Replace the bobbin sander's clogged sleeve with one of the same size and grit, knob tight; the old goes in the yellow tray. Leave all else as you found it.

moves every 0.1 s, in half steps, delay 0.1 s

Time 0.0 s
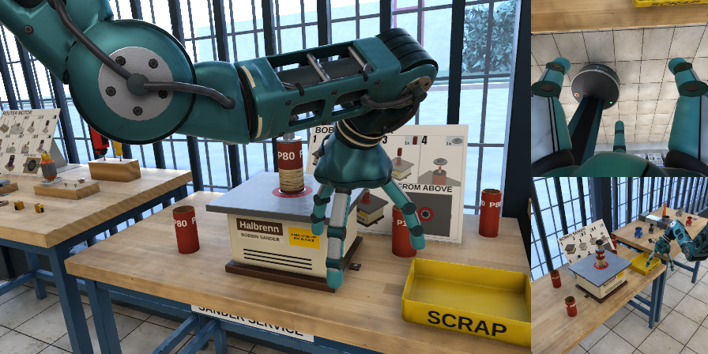C515 R527555375502600501550500414148t500416653i573542653m427542653e473495335

hold
B504500500
B514500499
B527500499
B539500499
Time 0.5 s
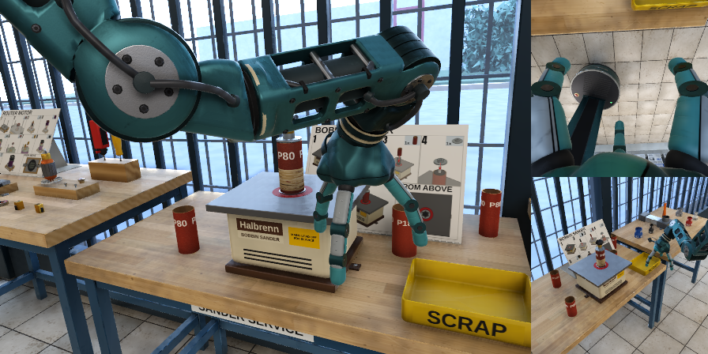C515 R529554376502600501550500413148t500416653i573542653m427542653e475495336

B550500498
B557500497
B562500497
B562500497
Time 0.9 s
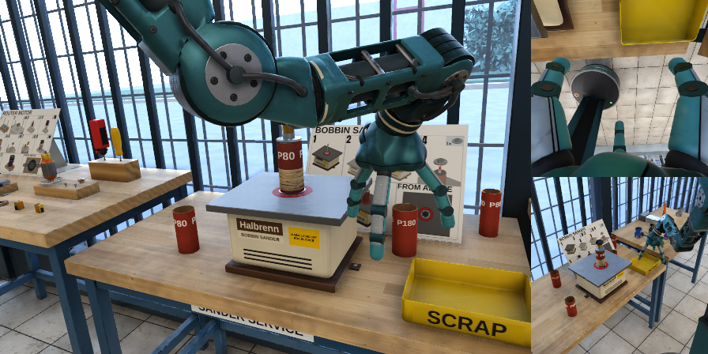C515 R546555392502600501550500413148t500416653i573542653m427542653e490495350

B560500497
B554500497
B546500498
B535500499
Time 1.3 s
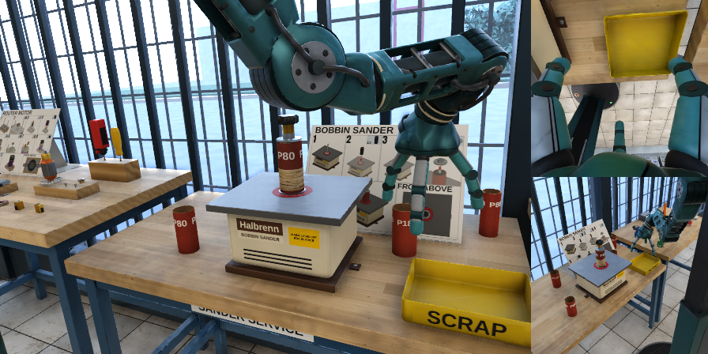C515 R565555408502600501549500413148t500416653i573542653m427542653e509495367

B523500499
hold
hold
hold
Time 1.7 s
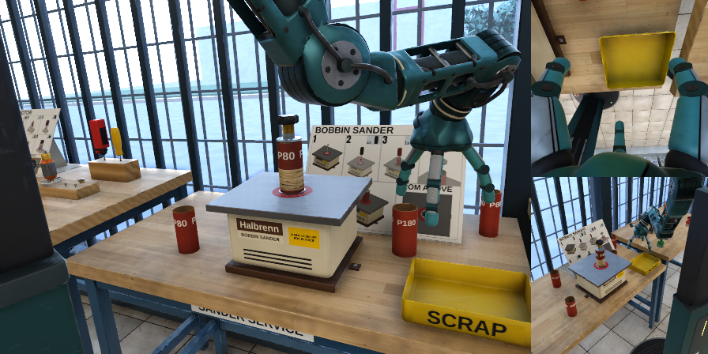C515 R572556413501600501549500413148t500416653i573542653m427542653e517495374

hold
hold
hold
hold
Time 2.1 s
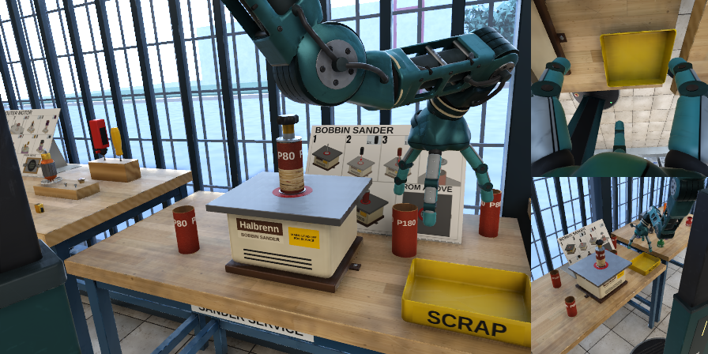C515 R571555412502600501549500413148t500416653i573542653m427542653e517495374

hold
hold
hold
R503482520499500498500t500503500i498499500m502499500
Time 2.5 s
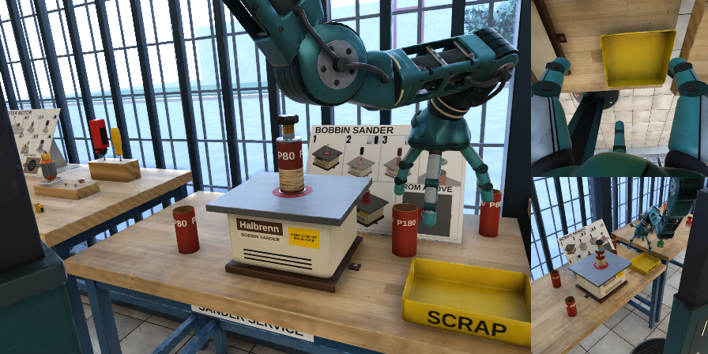C515 R571555412502600501549500413148t500416653i573542653m427542653e517495374

R503464540498500497500t500508500i493496500m507496500
R501448556497502495500t500512500i490494500m510494500
R497438563498502492500t500510500i491495500m509495500
R491430569498502492500t500508500i491495500m509495500
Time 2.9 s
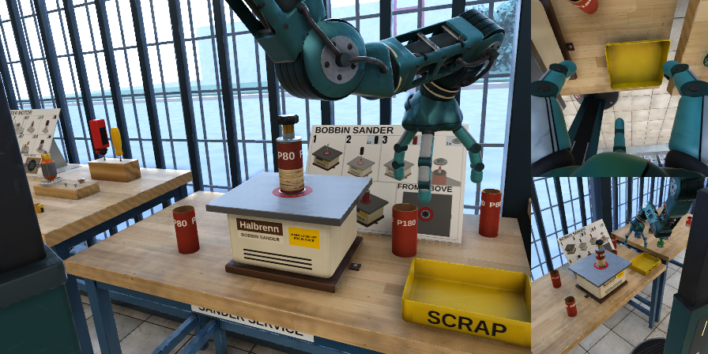C515 R571547421505600499548497412131t500426653i564537653m436537653e517494377

R483430572499502494500t500505500i491495500m509495500
R473430575500504496500t500505500i491495500m509495500
R465432573501504497500t500506500i491495500m509495500
R456436569501504497500t500507500i491495500m510495500
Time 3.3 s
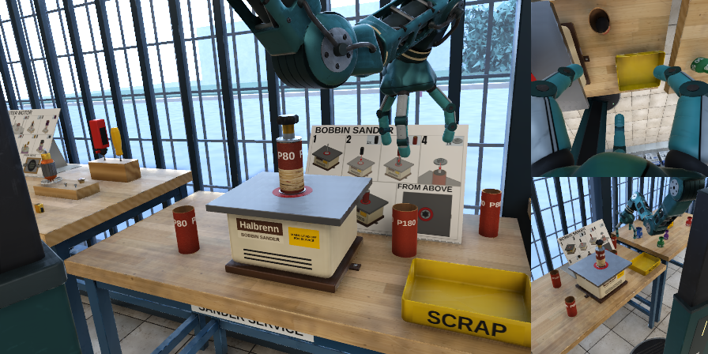C515 R567531437509600498546494411110t500434653i554531653m446531653e517491386

R446440566502504496500t500508500i490494500m510494500
R437446562502504499500t500508500i490494500m510494500
R430450557503504501500t500508500i491495500m509495500
R422456553502506503500t500508500i496497500m504497500
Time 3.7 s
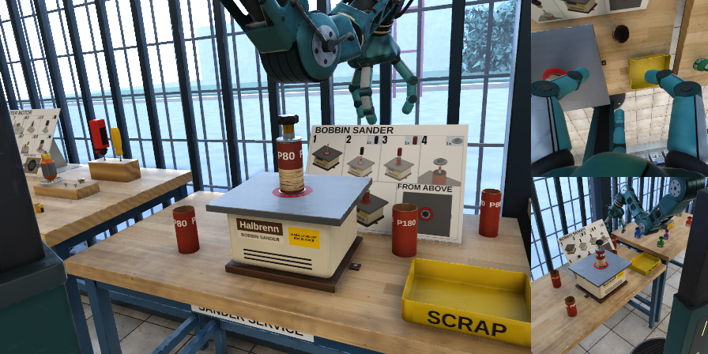C515 R555519451511599499543494410085t500444653i542524653m458524653e513489394

R416462547503506505500t500508500i497498500m503498500
R411466538501506506500t500501500
R407472531500506507500t500507498i488493497m512493497
R405478525500506507500t500502500i499500500m501500500
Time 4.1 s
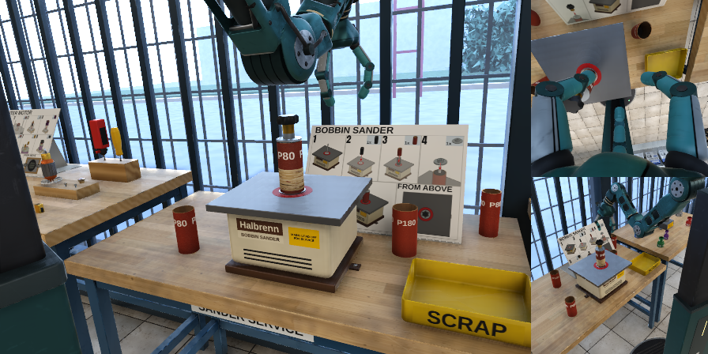C515 R536511461508600500539497408074t500451653i538522653m462522653e506490400

R408482519501504509500t500505500i502501500m498501500
R418486512501504509500
R433488509500504507500
R451492504500504504500
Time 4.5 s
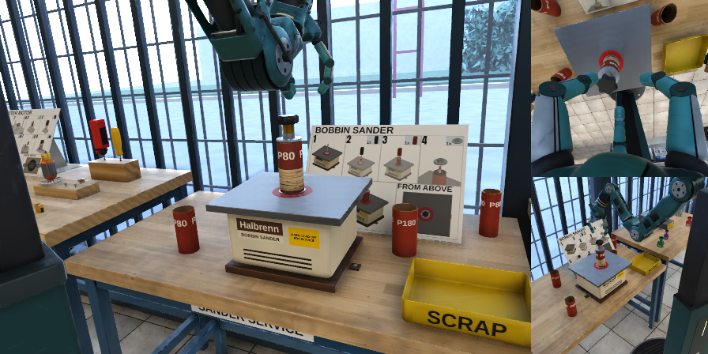C515 R517507464502600500536499407069t500456653i537521652m463521652e498491403

R468496501500502504500
R482498502
hold
R498500501
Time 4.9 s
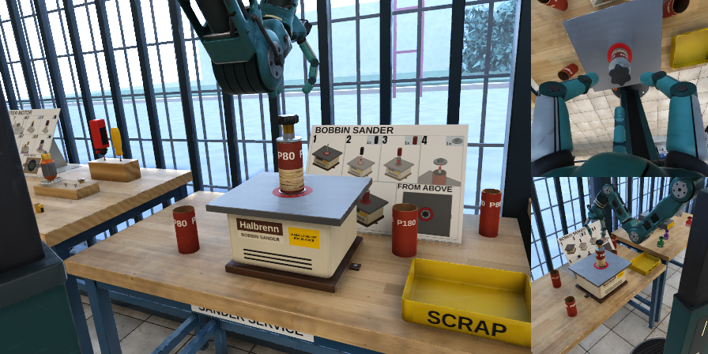C515 R511506465500600500534500406070t500457653i537522652m463521652e495492404

hold
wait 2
R501520497500512500500t500505500i496498500m504498500
R501542497500524500500
R501550497500530500500t500505500i496498500m504498500
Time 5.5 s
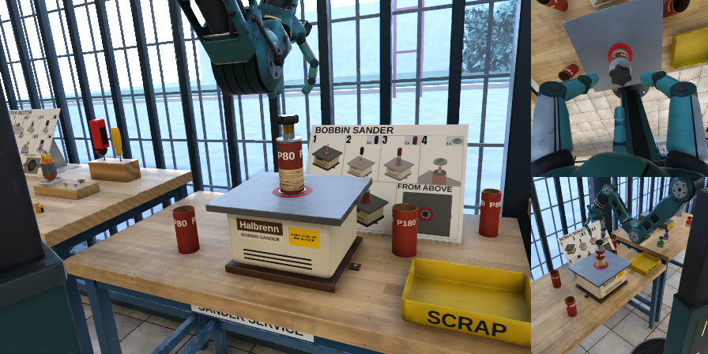C515 R511508465500600500531500405068t500458653i537521652m463521652e494493403

R501548497500532500500t500504499i495497499m505497499
R500544500500528500500t500511497i486492496m514492496
R500536500502520499500t500502500i497498500m503498500
R500520500502510499500t500497501i503502501m497502501
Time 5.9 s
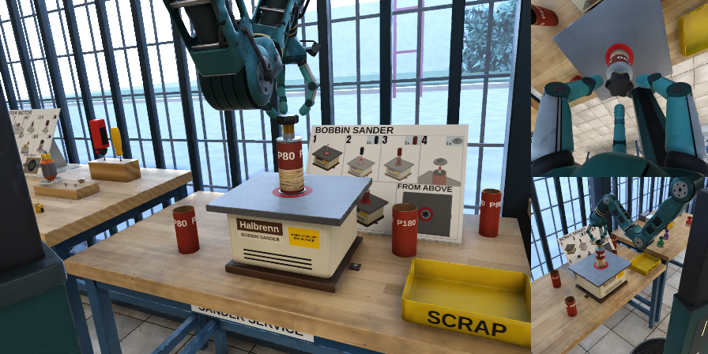C515 R511518464499600500510500400051t500466651i529517651m471517651e490497397

R499508498500504500500i507504502m493504502
hold
Rt500503500i498499500m502499500
Rt500509500i492495500m508495500
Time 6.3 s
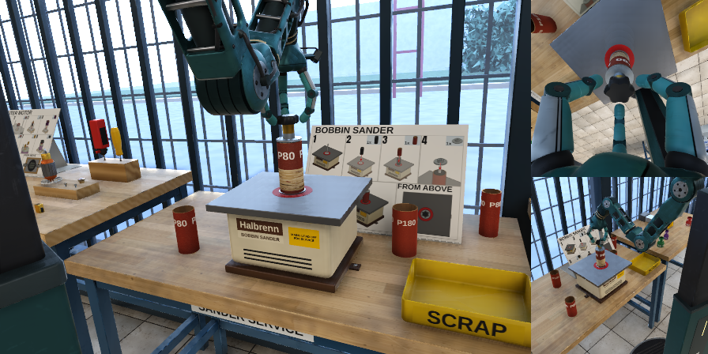C515 R511521464500600500504500400057t500463652i532518652m468518652e489499396

Rt500512500i490494500m510494500
Rt500507500i493496500m506496500
Rt500510496i488493495m511493495
Rt500521490i474485486m525486486
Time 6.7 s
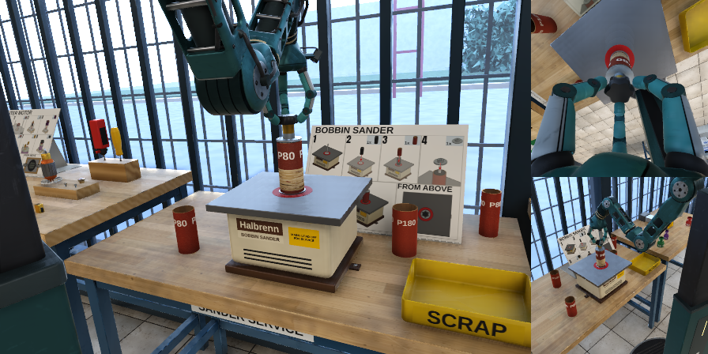C515 R511520464500600500505500400044t500470653i527516653m474515653e489499396

R500500500500494500500t500529484i465480476m533481477
R500498500500470500500i466480478m532481479
R500498500500446500500t500528486
R500498500500432500500
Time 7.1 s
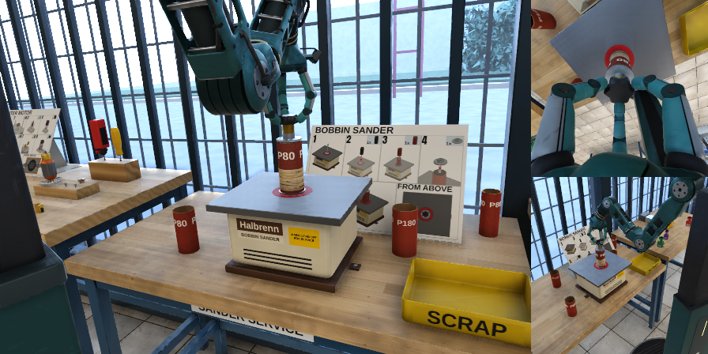C515 R511521464500600500514500401041t500471652i525515652m476514651e490498396

R498498501500434500500t500521490i474485485m525486486
R498498501501458502500t500507498i490494497m509495497
Rt500499500i500500501m500500501
R498498501t500499500i501500500m499500500
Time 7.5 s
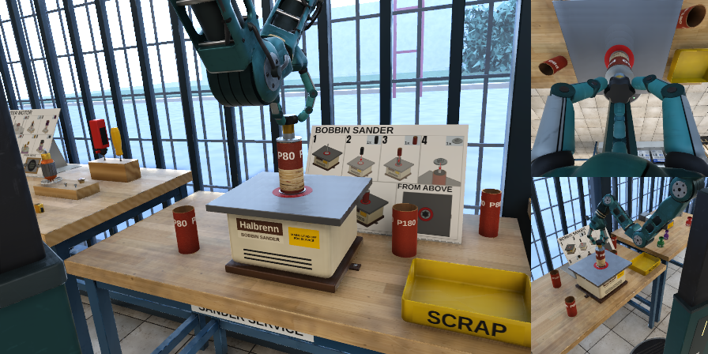C515 R511521464500600500554500416042t500470652i526515652m476514652e493496399

Rt500499500i501501500m499501500
Rt500498499i501501499m499501499
Rt500494500i504502500m495503500
Rt500492500i507504499m491505500
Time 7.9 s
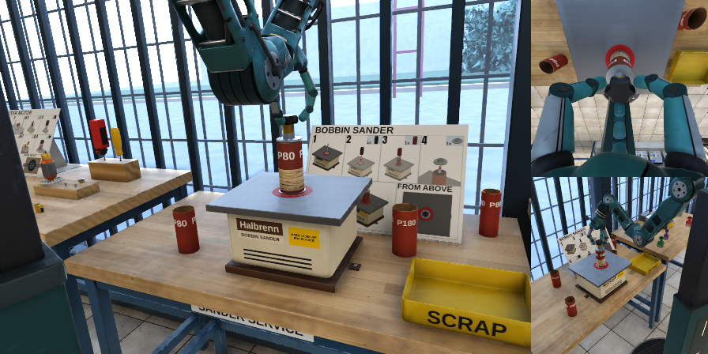C515 R511521464500600500554500416047t500468652i529517653m474515652e494496399

Rt500494501i506504500
Rm496503500
R504500500i501501500
R521502499
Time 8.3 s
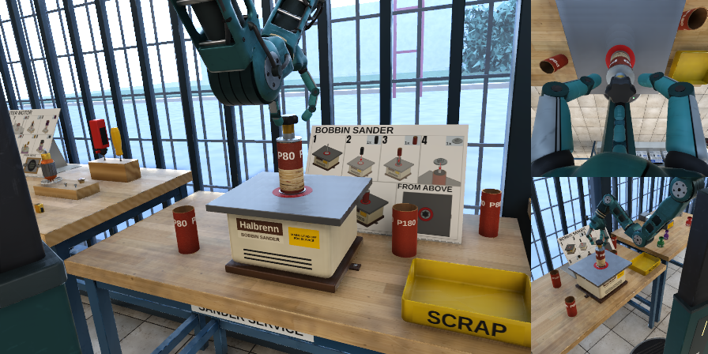C515 R511521464500600500554500416063t500460652i535520652m465520652e494496399

R536502497499502498500
R515500482500512500500
R483500468500522500500
R466500464500526500500
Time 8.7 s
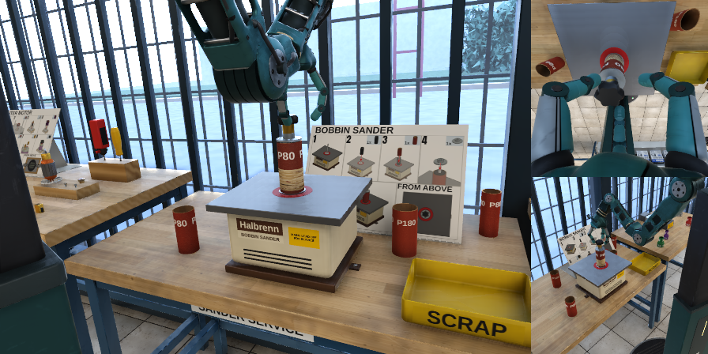C515 R515521463500600500551500414064t500459653i535520652m465520652e495496398

R465500465500526500500
R474500465497518499500t500507499
R488500465497508499500t500508498
R503502467t500508498
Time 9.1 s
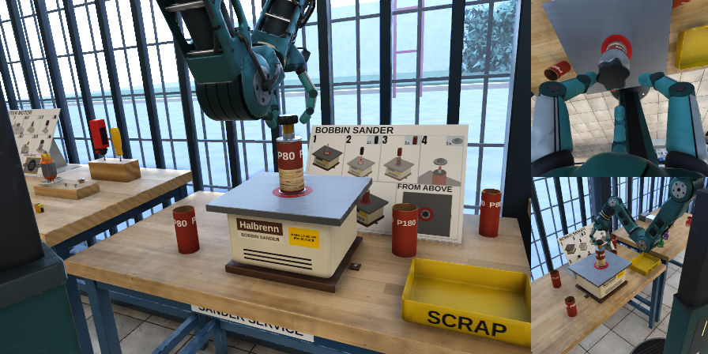C515 R508521457500600501536500407067t500455653i535520652m465520652e490501392

R516502469500502500500t500508498
R527500474
R537498484t500507499
R545498496t500503500
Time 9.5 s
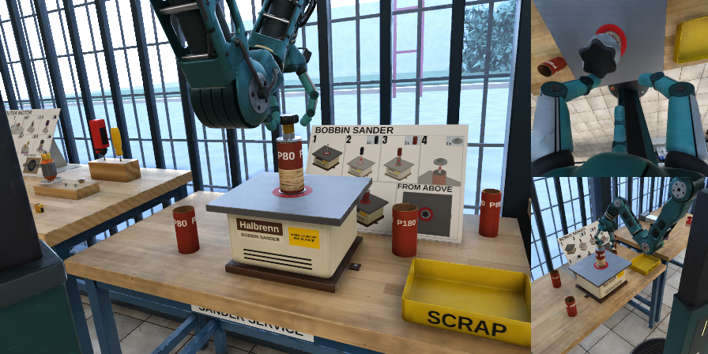C515 R509521450500600500535500406062t500462651i535520652m465520652e489502388

R547498508t500499501
R540500520t500495502
R530502526t500492502
R517502532t500489503
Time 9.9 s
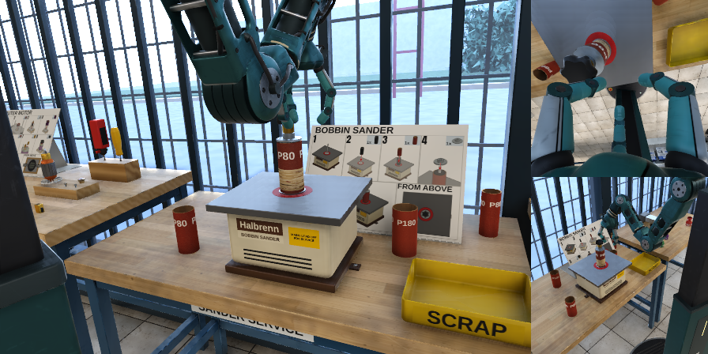C515 R518520450500600500534500406057t500470650i535520652m465520652e493501389

R508502535t500487503
R495502538t500485503
R483502537t500483503
R467502530t500483502
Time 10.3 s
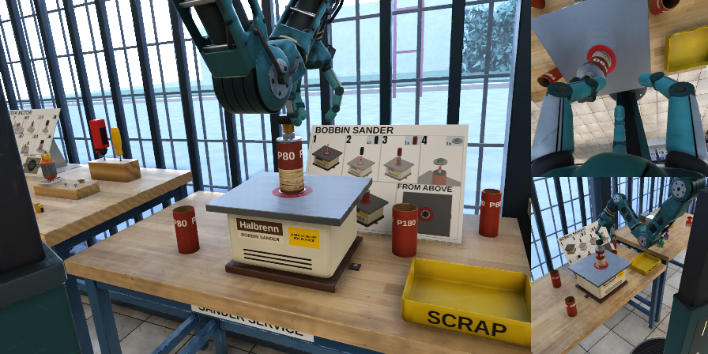C515 R522520456500600500533500406059t500467651i535520652m465520652e496498393

R458502519t500488501
R455502504
R464498494t500500501
R470498486t500506500
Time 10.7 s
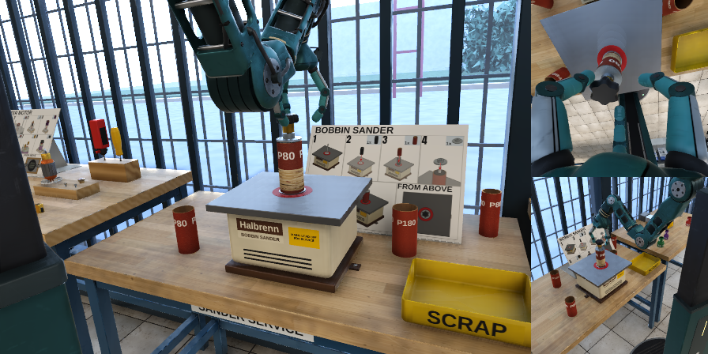C515 R514521461500600500534500406070t500450653i535520652m465520652e493498395

R476500480t500509499
R480502475t500510498
R487500471t500510498
R499500468t500511498
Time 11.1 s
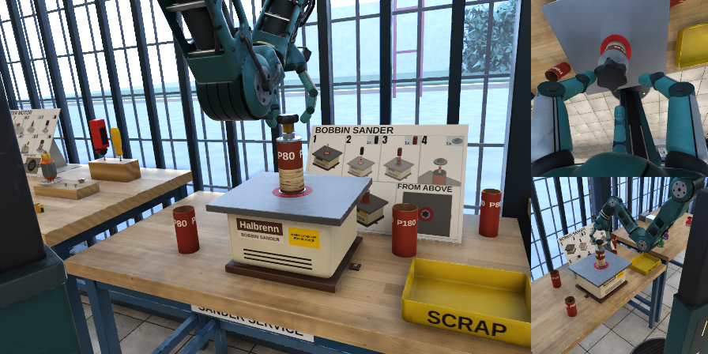C515 R508520457500600501534500406068t500453653i535520652m465520652e489501392

R512500467t500510499
R527500472t500509499
R538500481t500507499
R544500494
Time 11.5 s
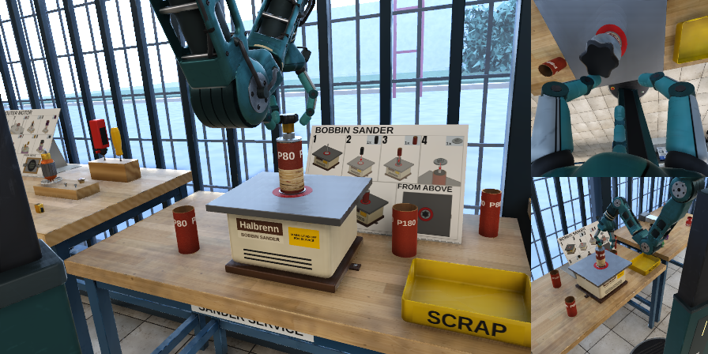C515 R509520450500600500535500406062t500462652i535520652m465520652e489502388

R545498508t500499500
R539500518t500495501
R532500525t500492502
R523500533t500489503
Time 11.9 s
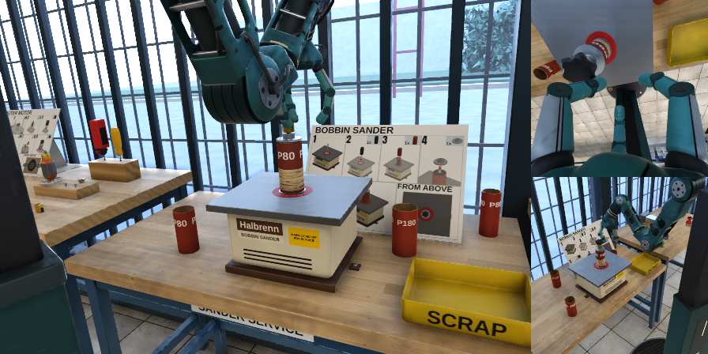C515 R517520450500600500534500406057t500470650i535520652m465520652e493501389

R513502537t500487503
R498502539t500485503
R483502537t500484503
R469502531t500483503
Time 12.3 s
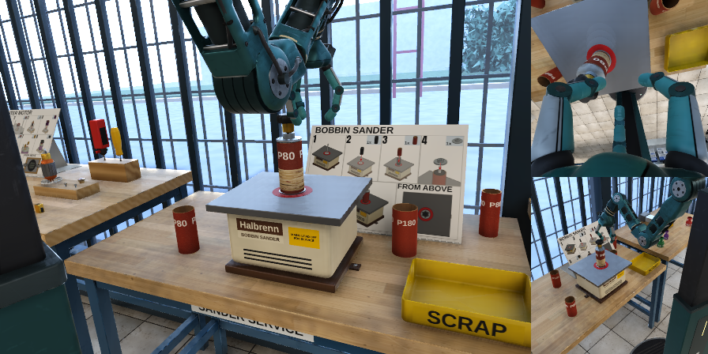C515 R522520456500600500533500406058t500468651i535520652m465520652e496498393

R460502520t500487502
R458500507t500494501
R462500495t500500501
R470500486t500504499
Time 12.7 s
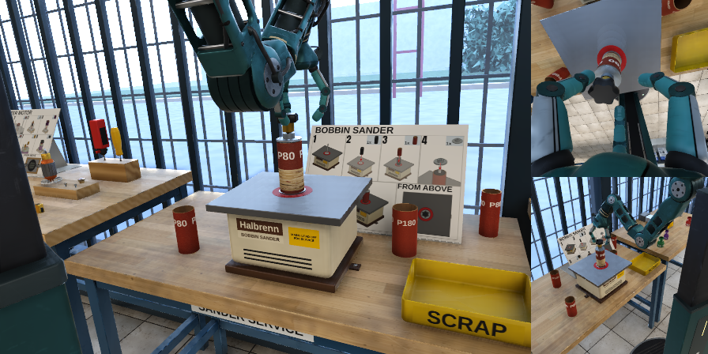C515 R514520461500600500534500406070t500450654i535520652m465520652e493498395

R474500481t500508499
R480500475t500509498
R487500471t500510498
R499500468t500511498
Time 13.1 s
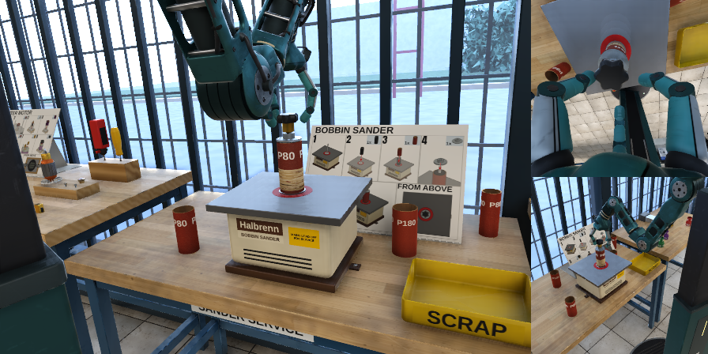C515 R508520457500600500534500406069t500453653i535520652m465520652e489500392

R511498468t500510498
R525498473t500509499
R536498483t500507499
R544498494
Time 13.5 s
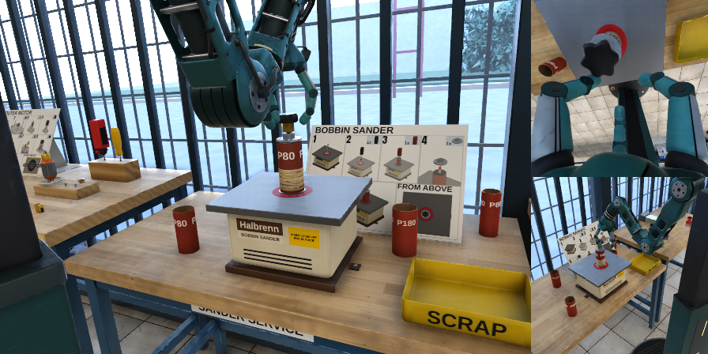C515 R509520450500600500535500406063t500462652i535520652m465520652e489502388

R545500508t500500501
R539500518t500496501
R534500524t500492502
R524500532t500489502
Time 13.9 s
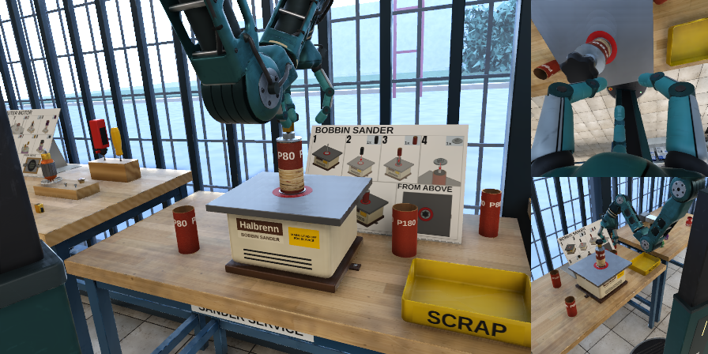C515 R517520450500600500534500406057t500471650i535520652m465520652e493501389

R515500536t500487503
R500502538t500485503
R486502539t500483503
R471502532t500482503
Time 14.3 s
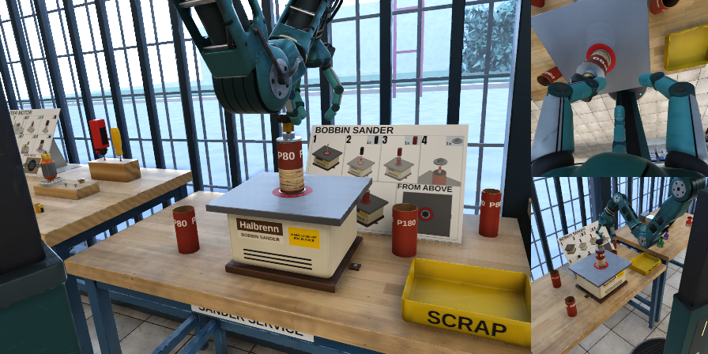C515 R521520455500600500533500406057t500469650i535520652m465520652e496498393

R460502522t500484502
R456502508
R464498499t500498500
R481498495t500506499
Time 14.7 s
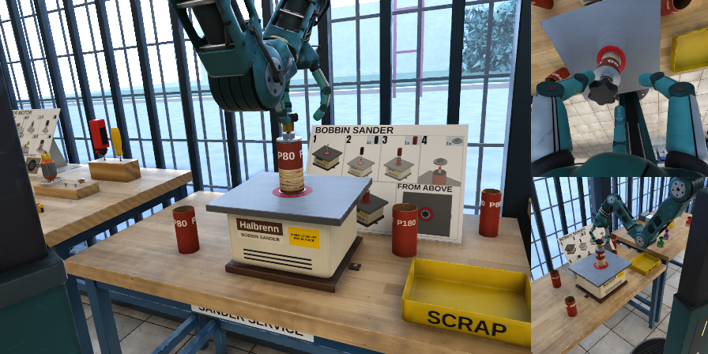C515 R515520461500600500534500406070t500450653i535520652m465520652e493498395

R496500498t500509499
Rt500509499
Rt500510499
Rt500510499
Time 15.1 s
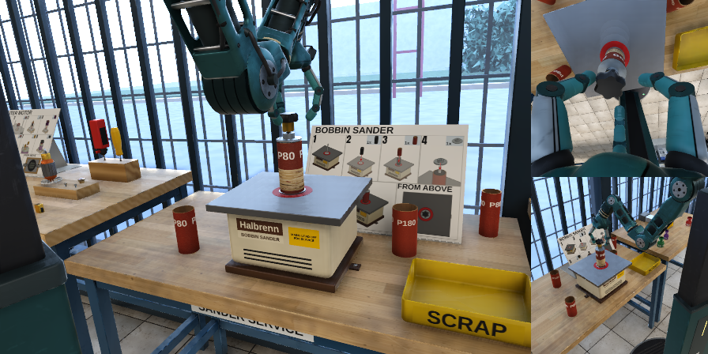C515 R512520460500600500534500406068t500453653i535520652m465520652e492498395

Rt500510499
R501500494t500510499
R492500486t500510498
R481500477t500511498
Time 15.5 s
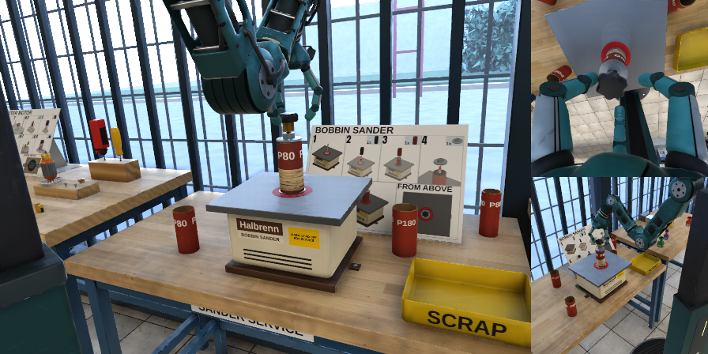C515 R512520461500600501534500406066t500456653i535520652m465520652e492498395

R480500468t500512498
R487500463t500512498
R500500462t500512498
R516500465t500510498
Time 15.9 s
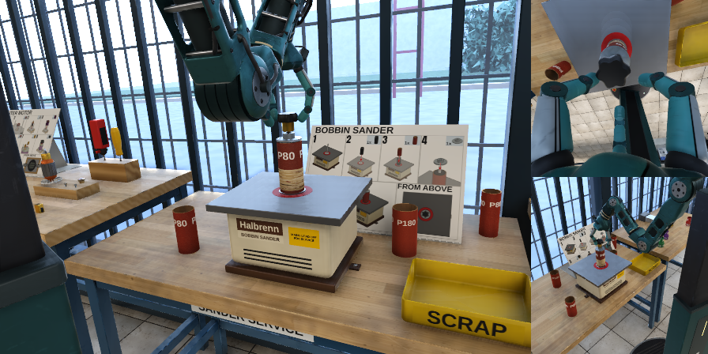C515 R507520456500600501535500406064t500459653i535520652m465520652e489501391

R527498474
R534498484t500503499
R539500495t500499500
R540500504t500496501
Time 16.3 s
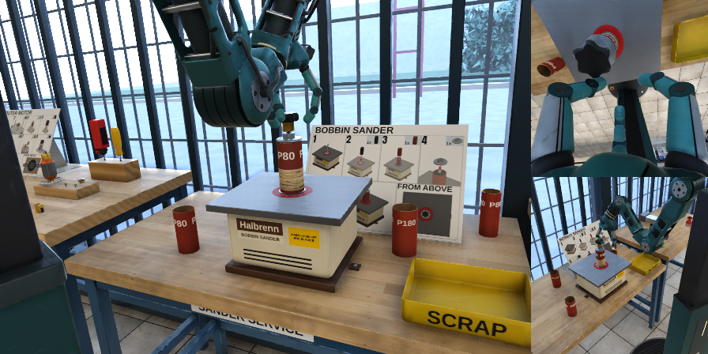C515 R511519450500600500535500406057t500469651i535520652m465520652e490502388

R536500513t500493502
R534502521t500490502
R526502531t500488502
R516502537t500486503
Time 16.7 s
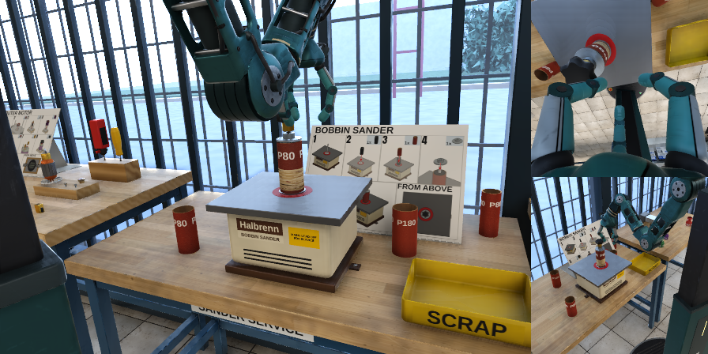C515 R518519451500600500534500406057t500470650i535520652m465520652e494500390

R501502539t500484503
R487502536t500483503
R469502531t500483503
R461502521t500488502
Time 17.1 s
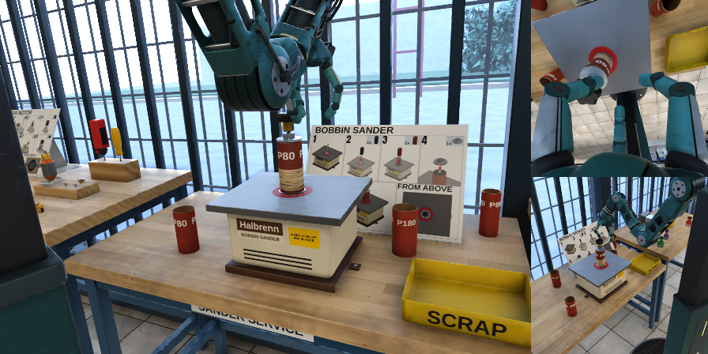C515 R521519457500600501533500406062t500462652i535520652m465520652e496498394

R456502508
R461498498t500500501
R469498488t500504500
R475500482t500508499
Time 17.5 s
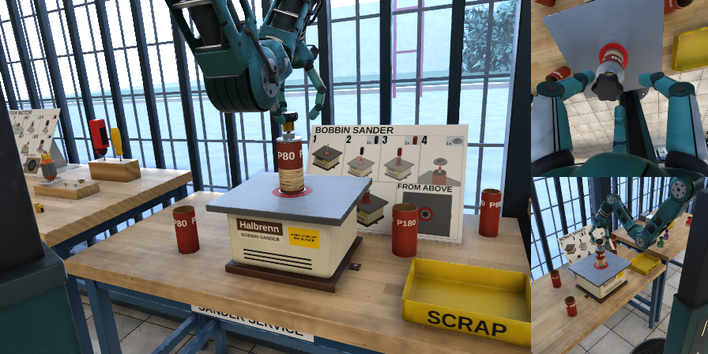C515 R512519460500600500534500406070t500450654i535520652m465520652e492498395

R479500478t500509498
R485500472t500510498
R496500467t500511498
R506500464t500510498
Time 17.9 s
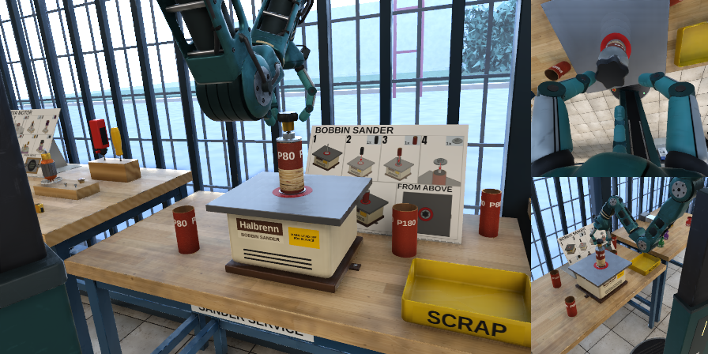C515 R508519456500600500534500406068t500454653i535520652m465520652e489501391

R504498465t500510498
R494500475
R480502510t500499501
R475502543t500495501
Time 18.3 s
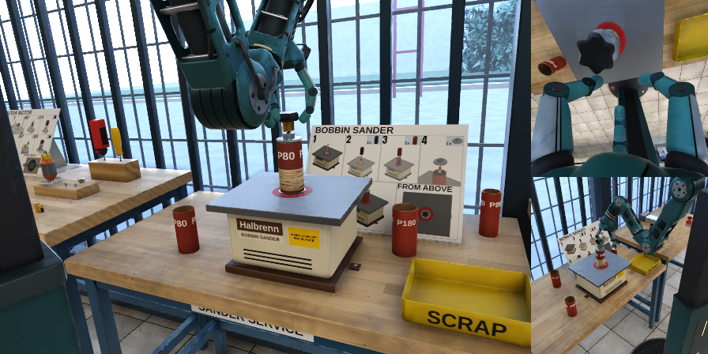C515 R507519449500600501534501406060t500465651i535520652m465520652e488503387

R504500568t500495501
R535498572
R538498550
R524498523
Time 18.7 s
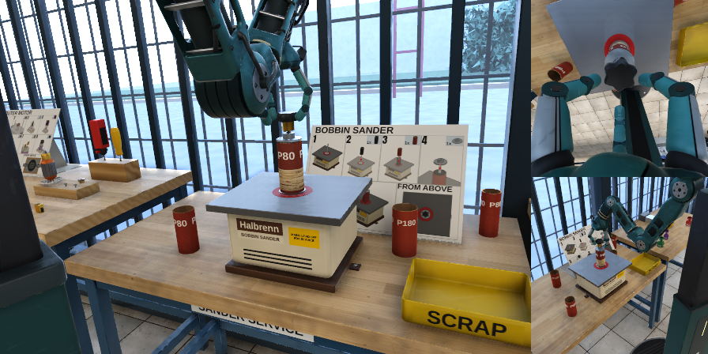C515 R508519461500600500534500406064t500460652i535520652m465520652e490499395

R509498506
hold
hold
hold
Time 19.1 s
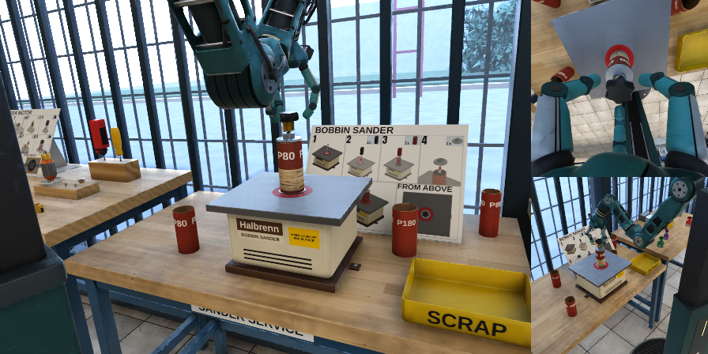C515 R511519464500600500534500406064t500460652i535520652m465520652e492497398

R501502502500526500500t500502500i498499500m502499500
R502500499500554500500t500501500
R499498498500566500500t500505499i493496499m507496499
R499500498500560500500t500499500i500500501m500500501
